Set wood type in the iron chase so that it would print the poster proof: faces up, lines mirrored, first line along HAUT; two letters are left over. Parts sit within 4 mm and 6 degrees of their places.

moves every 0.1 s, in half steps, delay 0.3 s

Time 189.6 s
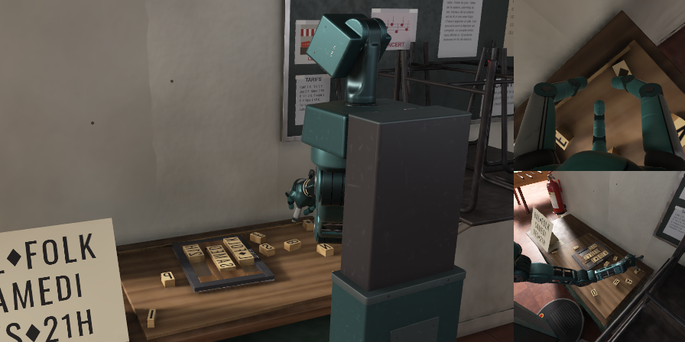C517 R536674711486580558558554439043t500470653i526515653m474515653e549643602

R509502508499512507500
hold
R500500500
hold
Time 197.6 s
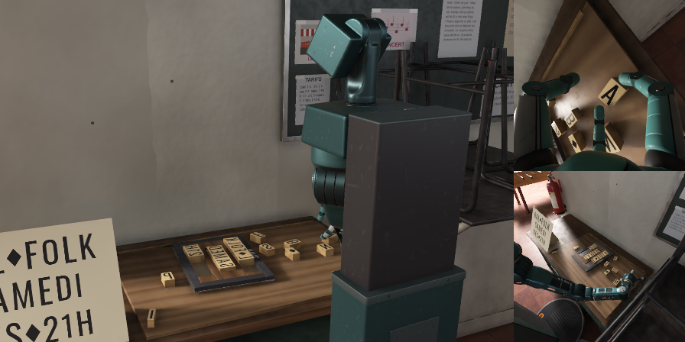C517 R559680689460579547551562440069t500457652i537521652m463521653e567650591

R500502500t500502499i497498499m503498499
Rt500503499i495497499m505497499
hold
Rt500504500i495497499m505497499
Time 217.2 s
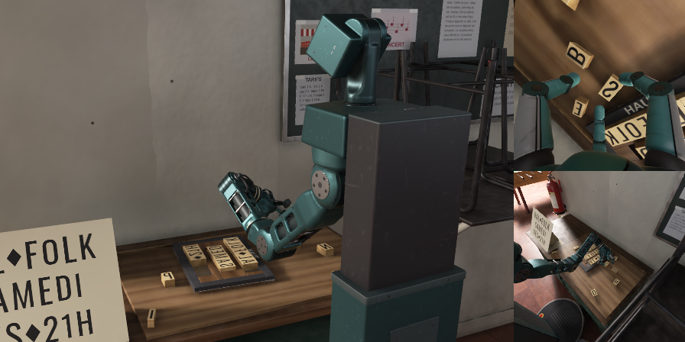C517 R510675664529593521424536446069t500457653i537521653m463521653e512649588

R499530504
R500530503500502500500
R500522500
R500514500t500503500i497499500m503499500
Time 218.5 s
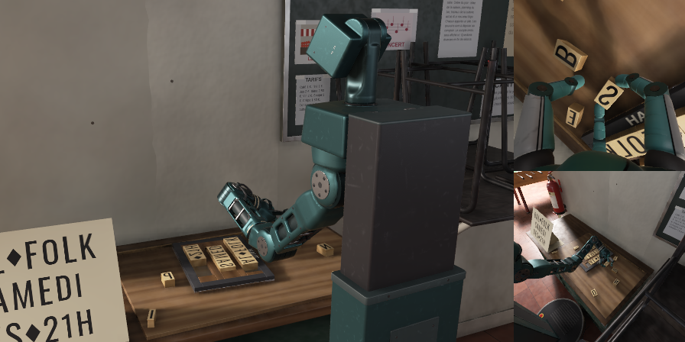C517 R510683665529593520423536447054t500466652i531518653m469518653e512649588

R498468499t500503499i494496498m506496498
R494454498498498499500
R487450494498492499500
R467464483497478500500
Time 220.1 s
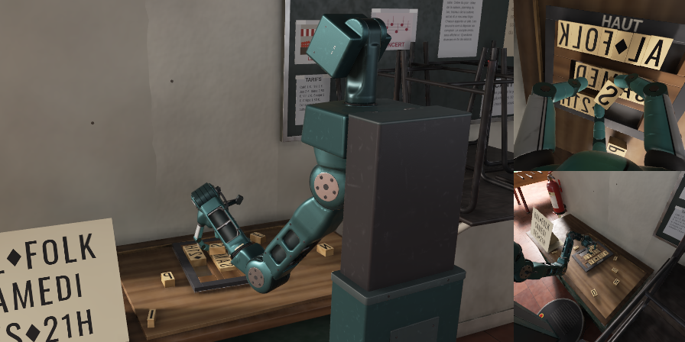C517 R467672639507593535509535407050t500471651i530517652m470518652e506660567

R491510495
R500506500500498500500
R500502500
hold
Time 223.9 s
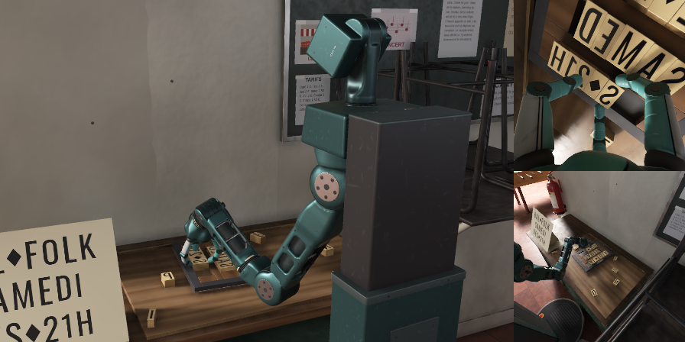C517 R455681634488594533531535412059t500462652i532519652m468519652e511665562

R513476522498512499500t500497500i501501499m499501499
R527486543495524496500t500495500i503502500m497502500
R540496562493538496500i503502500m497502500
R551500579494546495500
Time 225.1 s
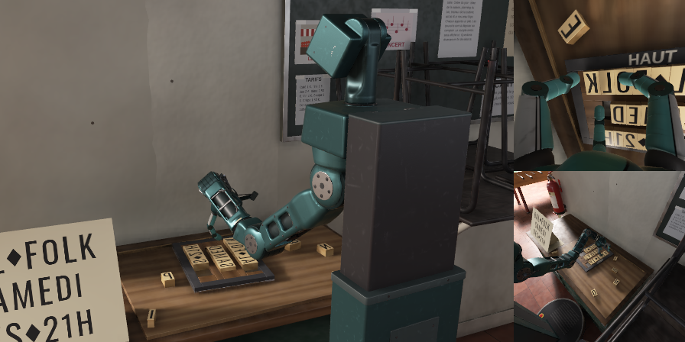C517 R481675669515595526468529410069t500457652i537521652m463522652e504646586

R560500556510526501500
R545500537507518501500
R528500523506510499500
R512500510
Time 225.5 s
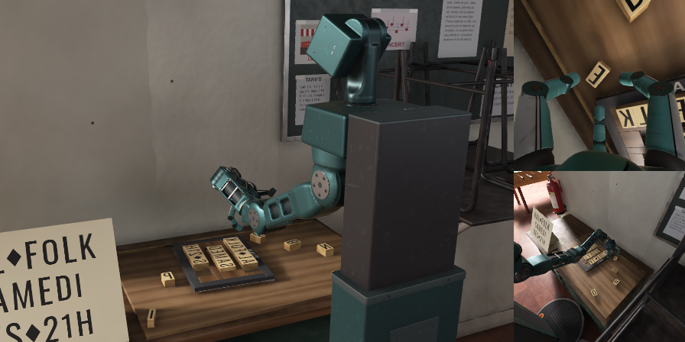C517 R495675683521594525446533423069t500457652i537521652m463522652e506634598

hold
R500500500500500500500
hold
hold
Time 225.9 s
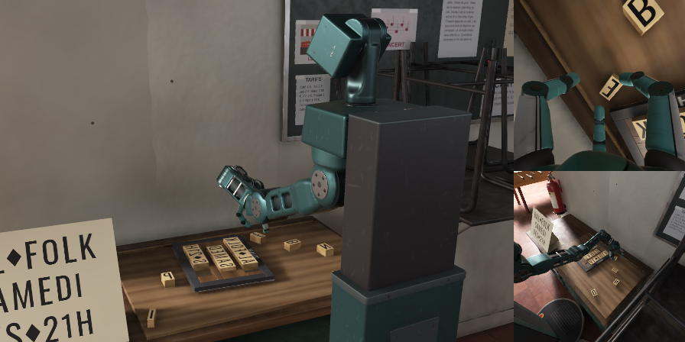C517 R502675689524593527439536429069t500457652i537521652m463522652e508629602

hold
hold
hold
R498502499
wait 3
R500512500
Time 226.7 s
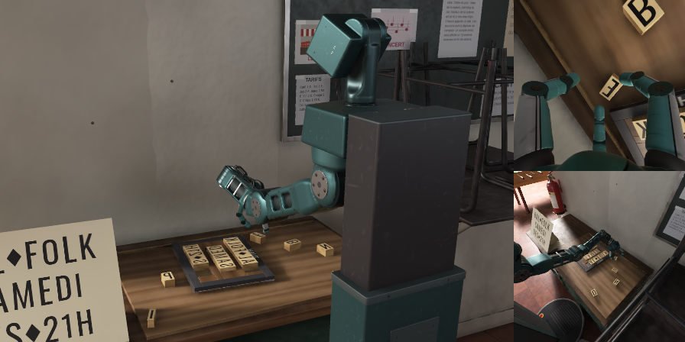C517 R502675689524593527439536429069t500457652i537521652m463522652e508629602

R500524503500502500500
R500528503
R500528503
R502522501
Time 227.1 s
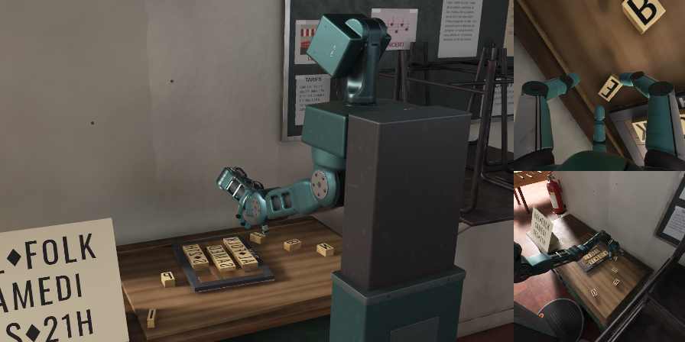C517 R502677689524593527439536429069t500457652i537521652m463522652e508629602

R500514500t500503500i498499500m502499500
R500508500t500508500i493496500m507496500
R500504500t500512500i490494500m510494500
Rt500502500i498499500m502499500
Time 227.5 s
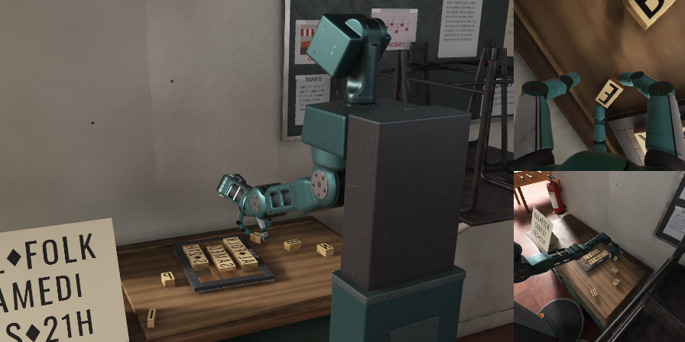C517 R502683689524593527438536430069t500457652i537521652m463522652e507626603

Rt500504499i495497499m505497499
Rt500501499
Rt500505499i494496499m506496499
hold
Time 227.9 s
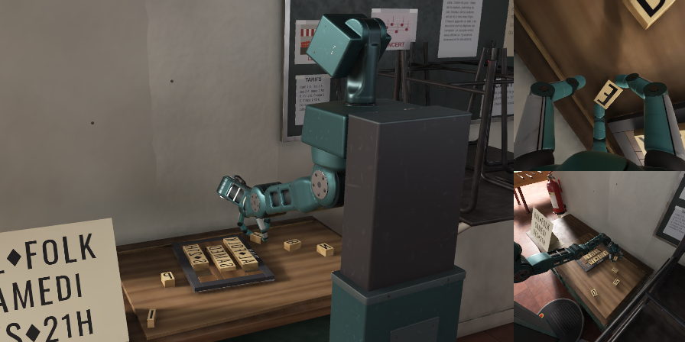C517 R502684689524593527438536430054t500467653i531518653m469518653e507625604

Ri495497499m505497499
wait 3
R500498500
R500490500e501490498
R500478500e501476498
R500464500e501468498
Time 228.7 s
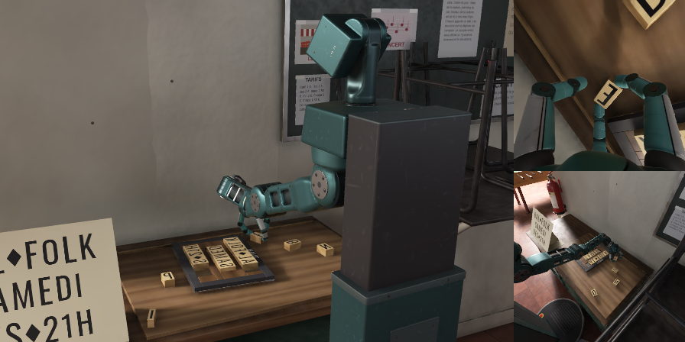C517 R502684689524593527438536430051t500470651i530518653m470518653e507625604

R500454500e503468497
R498452499e503470497
R500462497e501468498
R500466500e501464498
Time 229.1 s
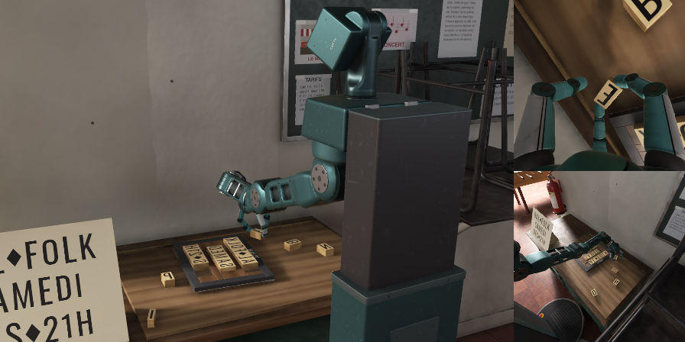C517 R502680690524593527438536430051t500470651i530518653m470518653e507621604

R500466500e500464500
R500464500e501464498
R500464500e501464498
R500464500e501464498
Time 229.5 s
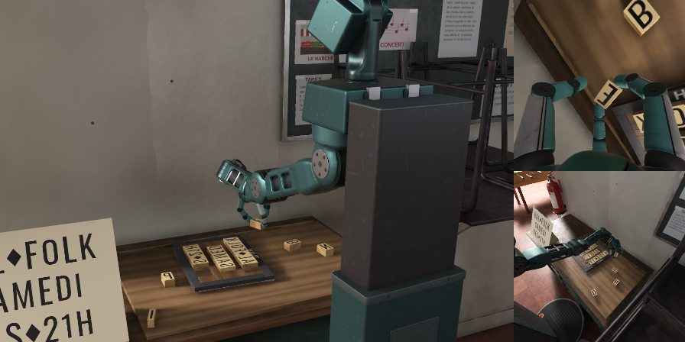C517 R502671689524593527438536430051t500470651i530518653m470518653e507614603

R500466500e501464498
R500466500e500464500
R500464500e501466498
R500466500e501466498
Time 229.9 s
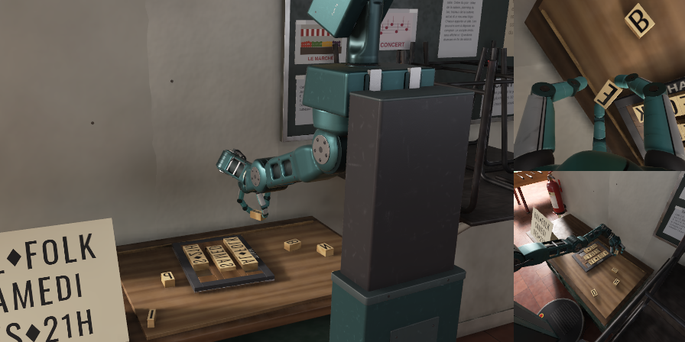C517 R502663689524593527438536430051t500470651i530518653m470518653e507606603

R500466500e501466498
R500468500e501466498
R500466500e501466498
R500466500e501464498
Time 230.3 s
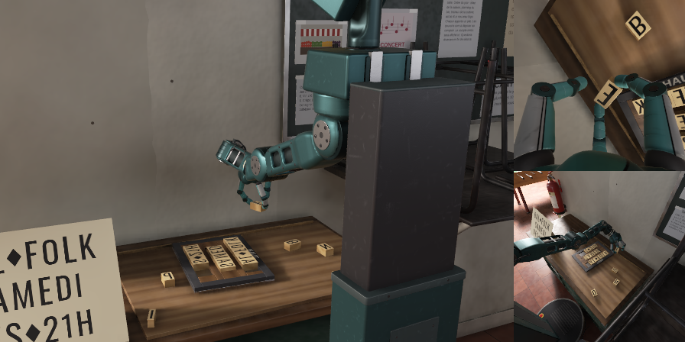C517 R502654689524593527438536430051t500470651i530518653m470518653e507599603

R500470500e500462500
R500480500e500462503
Re500476500
hold
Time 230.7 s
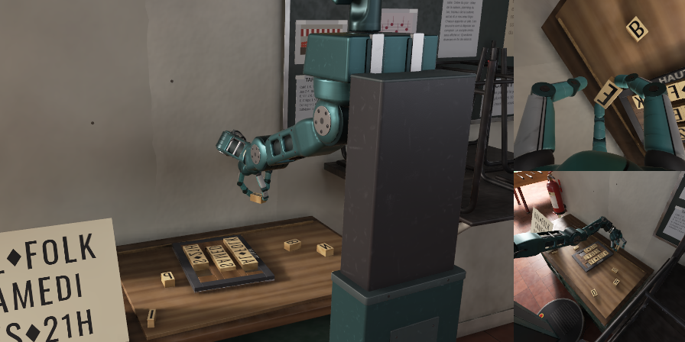C517 R502647689524593527438536430051t500470651i530518653m470518653e507591603

hold
hold
hold
hold
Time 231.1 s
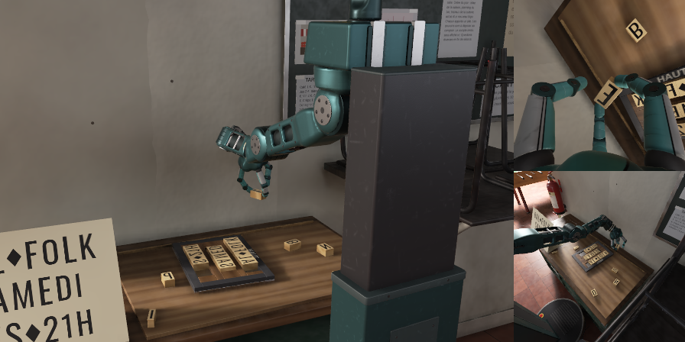C517 R502645689524593527438536430051t500470651i530518653m470518653e507586604

R495502493500498500500
R486508486498494499500
R473516470496488499500
R460522454496480499500
R448532431497470497500
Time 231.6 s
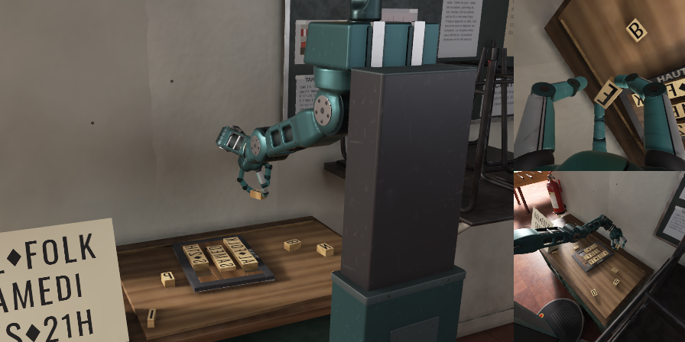C517 R502645689524593527439536430051t500470651i530518653m470518653e507588603

R440536416497464495500
R435538407498458496500
R433538405500454497500
R434540404498452496500
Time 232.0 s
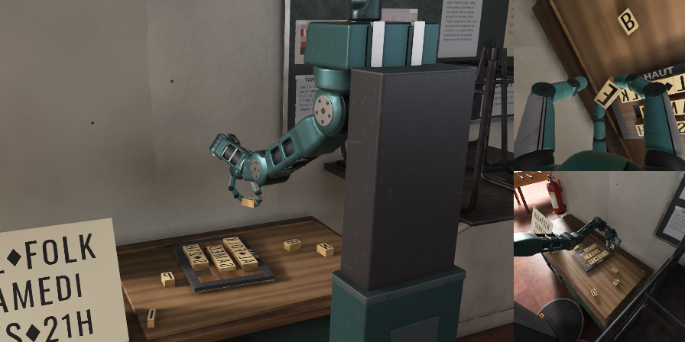C517 R493650679521594528451535420051t500470651i530518653m470518653e507603593

R436540405498452496500
R436540405500452497500
R434540404500452497500
R438536406500454497500
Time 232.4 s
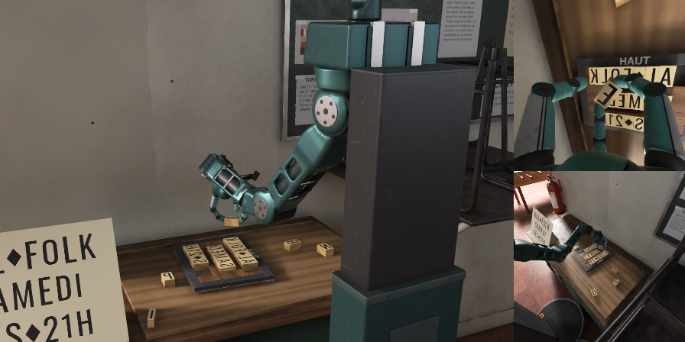C517 R479658658514593533481535408051t500470651i530518653m470518653e510620573

R441534414501456496500
R453532432503464497500
R467526452501476498500
R483520473500486500500
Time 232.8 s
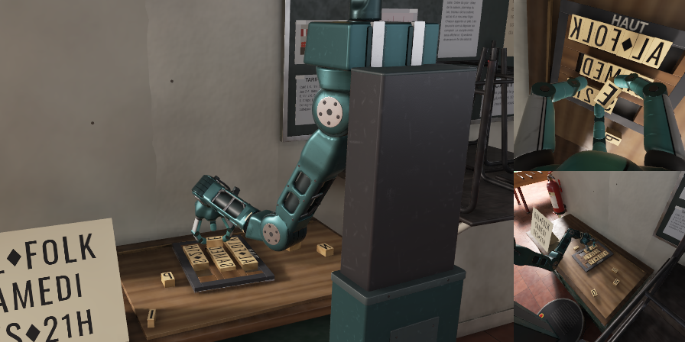C517 R465667637504593537516535408051t500470651i530518653m470518653e515629558

R493514489499494502500
hold
R500502500
hold
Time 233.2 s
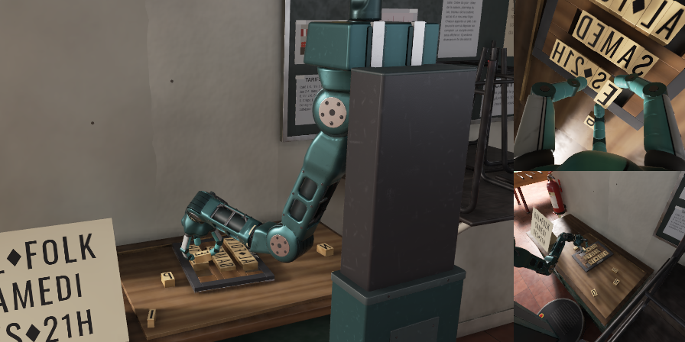C517 R458672626499592538535536414051t500470651i530518653m470518653e518632551

hold
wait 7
R501510498501498498500
R504522498
R504526498
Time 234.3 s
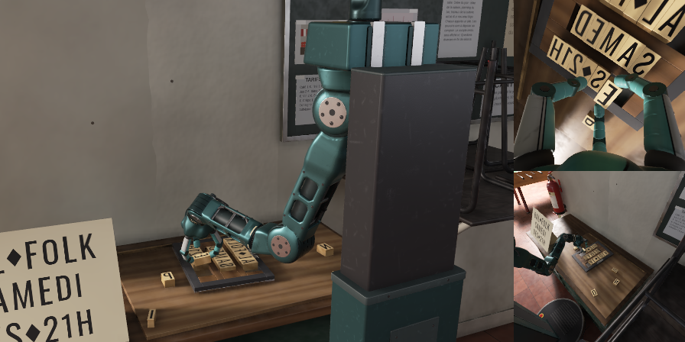C517 R457673626498593538535536413051t500470651i530518653m470518653e519632551

R500520500
R497514500
hold
R499502502499500504500
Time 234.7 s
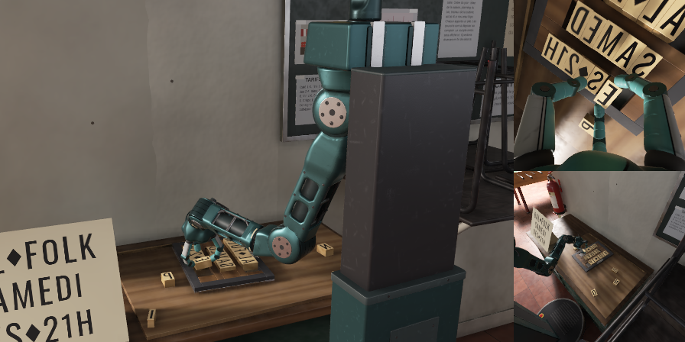C517 R458676626499592538536536414051t500470651i530518653m470518653e519632551

R502502501497500510500
R504504501496500515500
R505506504494500516500
R503508505497500510500
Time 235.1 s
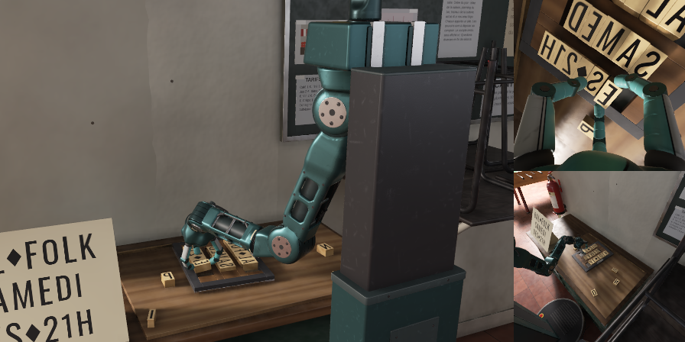C517 R457679626497592538535536414051t500470651i530518653m470518653e519632551

R502508504
R500506503
R499502504
Rt500498500i497498499m503498499
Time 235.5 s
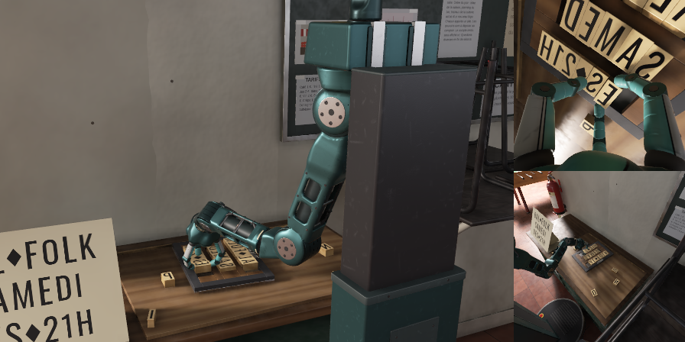C517 R458680626488593535532537413051t500470651i530518653m470518653e522633550

Rt500495501i500500499m499500500
Rt500493501i502501500m498501500
Rt500494501i502501500m497502500
Ri502501500
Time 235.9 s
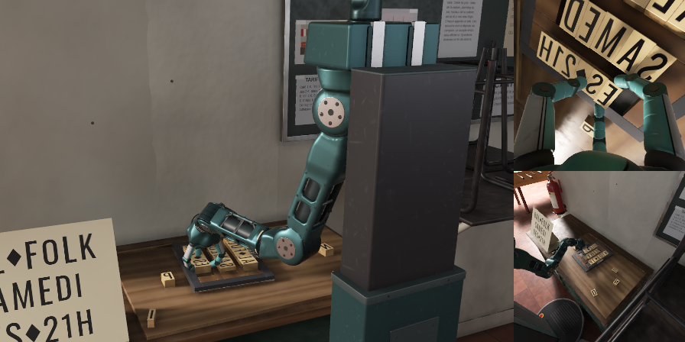C517 R458681627488593535532537413051t500469651i531518653m470517652e522633551

R500500500
Rm497502501
hold
hold
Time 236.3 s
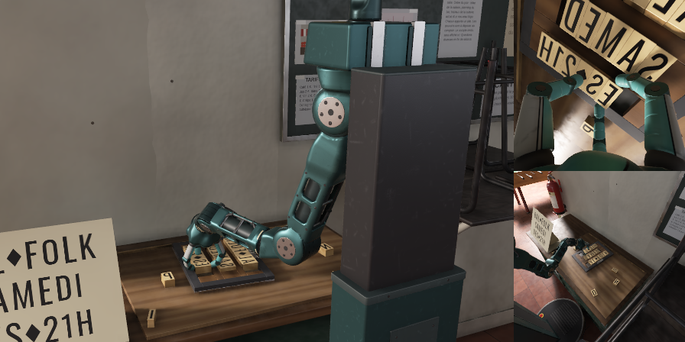C517 R458681627488593535532537413057t500463652i532519652m468518652e522633551

R500488500
R503476500
R511472499497504500500m500500499
R528478497494510501500t500497500i502501500m499501500
R554488495490518502500t500495500i504502500m497502500
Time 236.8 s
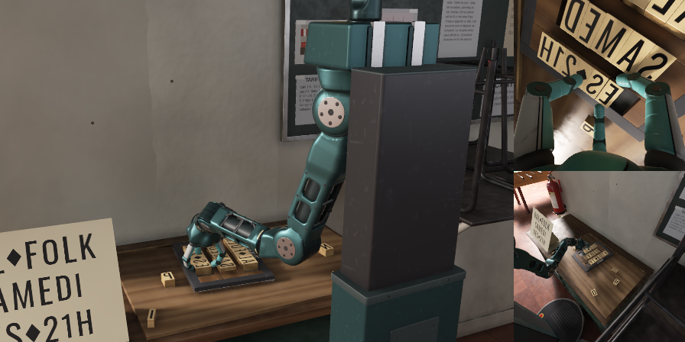C517 R458680627488593535532537413060t500462653i533519652m466520653e522633551

R579496490486528504500
R600500487482534503500m498501500
R612500484479538503500
R617500485477542502500
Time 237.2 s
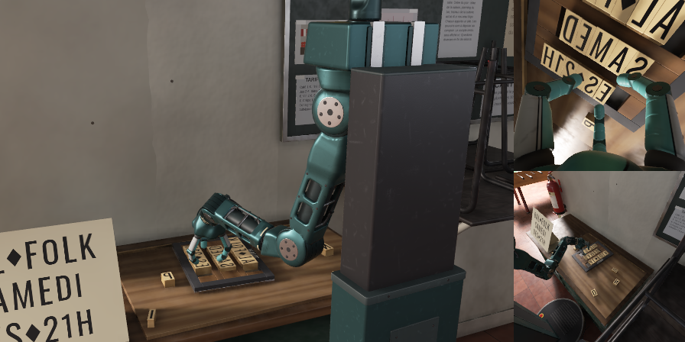C517 R464675626490594532525533409064t500460653i535520652m465520653e525634550

R618502486477542499500
R618502486478542498500
R619502485480542496500
R618500484480542496500
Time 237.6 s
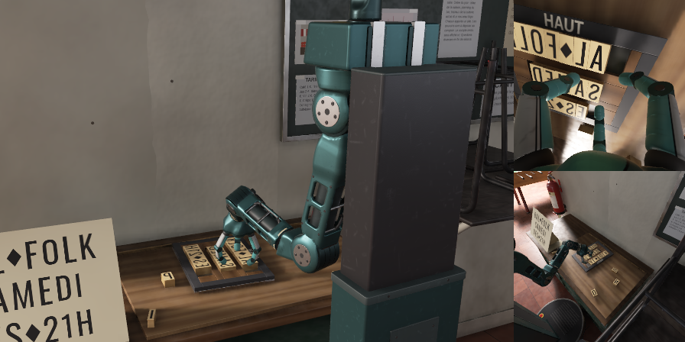C517 R488675623494598520497520402069t500457653i537521652m463521653e533636546

R618500484480542496500
R619502485481542495500
R619502485480542493500
R618502486480540493500
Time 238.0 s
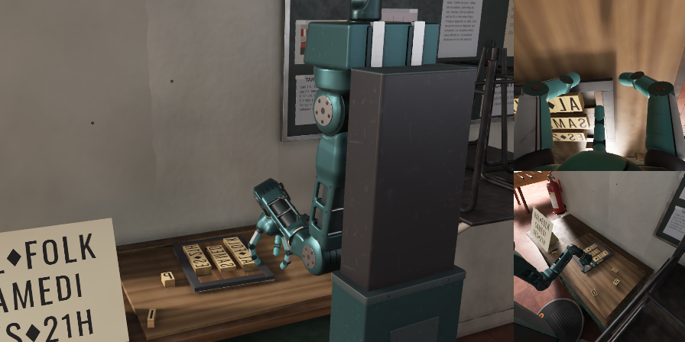C517 R510676620498600507471506405069t500457653i537521652m463521653e538636544

R618500486481540492500
R608502486482536490500
R590500489485530490500
R566500493490522494500
